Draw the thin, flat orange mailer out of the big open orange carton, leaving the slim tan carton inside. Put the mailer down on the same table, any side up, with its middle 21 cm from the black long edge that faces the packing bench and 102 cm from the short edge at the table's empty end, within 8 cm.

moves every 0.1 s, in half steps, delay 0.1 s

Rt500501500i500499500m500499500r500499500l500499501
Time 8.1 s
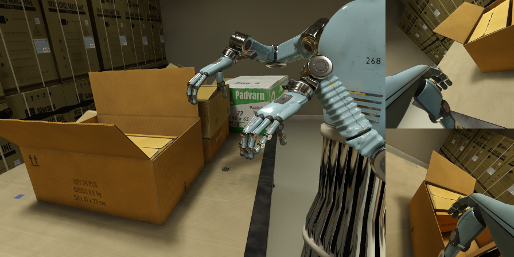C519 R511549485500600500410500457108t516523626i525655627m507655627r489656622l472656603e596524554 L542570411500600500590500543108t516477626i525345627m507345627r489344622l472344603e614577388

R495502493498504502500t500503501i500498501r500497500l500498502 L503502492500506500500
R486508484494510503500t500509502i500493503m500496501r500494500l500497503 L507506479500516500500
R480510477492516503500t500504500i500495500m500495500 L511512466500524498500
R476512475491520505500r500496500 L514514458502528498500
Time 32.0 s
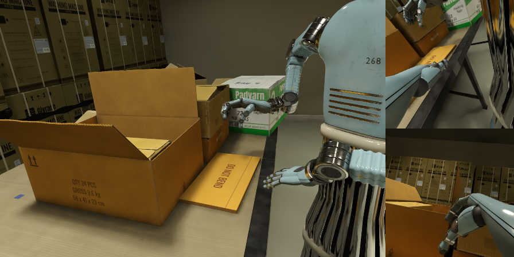C519 R535578498442572462418451530054t516554628i525624627m506625627r489625623l472628606e620519554 L572615414523597495539486409054t557360561i529296587m505282592r480293587l456327581e635565340

L488470475r500499497
L495488491r500501501
hold
hold
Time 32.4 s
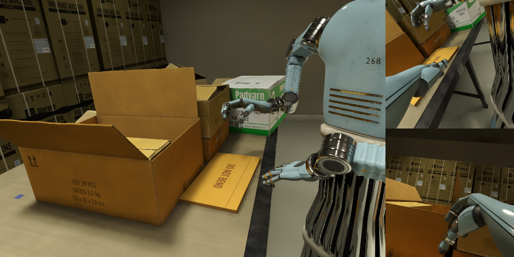C519 R535578498442572462418451530054t516554628i525624627m506625627r489625623l472628606e620519555 L570611411523597495538486409054t557360561i529296587m505282592r480293587l456327581e634564339

hold
hold
hold
hold
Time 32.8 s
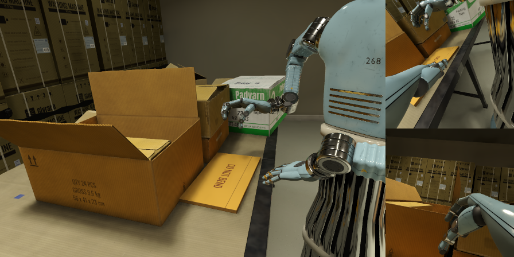C519 R535578498442572462418451530054t516554628i525624627m506625627r489625623l472628606e620519555 L570612411523597495538486409054t557360561i529296587m505282592r480294587l456327581e634564339

hold
hold
hold
hold
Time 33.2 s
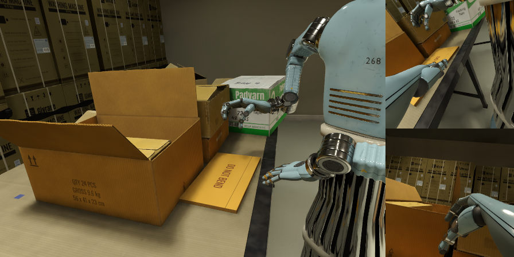C519 R535578498442572462418451530054t516554628i525624627m506625627r489625623l472628606e620519555 L570612411523597495538486409054t557360561i529296587m505282592r480294587l456327581e634564339

done
